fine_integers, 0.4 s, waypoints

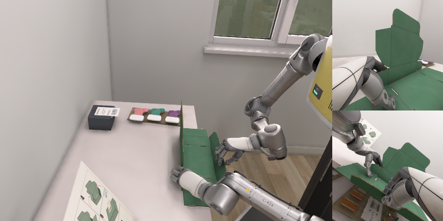R 459 44 850, 40 -1 -91, 91 -1 40, 4, tips 16 37 135, 22 56 134, 7 57 135, -10 56 129. L 599 107 828, -1 -73 -69, -90 30 -31, 61, tips 13 -14 130, 25 -91 135, 6 -92 135, -11 -92 131. Base. Camera 721 858 1598, -2 -85 -53, -100 -1 6
45939,4373,84993,20054,19755,4166,360,1621,3665,13469,2248,5596,13420,690,5693,13542,-1048,5624,12889,59916,10687,82834,13575,-21598,9237,6100,1293,-1413,13048,2481,-9101,13530,622,-9165,13539,-1115,-9221,13127,0,0,0

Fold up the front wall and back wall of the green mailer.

46233,4421,84956,20046,19774,4156,1808,1589,3177,13380,2357,6830,13509,684,6946,13533,-1048,6865,13018,59919,10721,81430,13409,-21915,9415,7196,1061,-276,13154,2481,-9001,13630,696,-9169,13564,-1120,-9201,13126,9,8,2
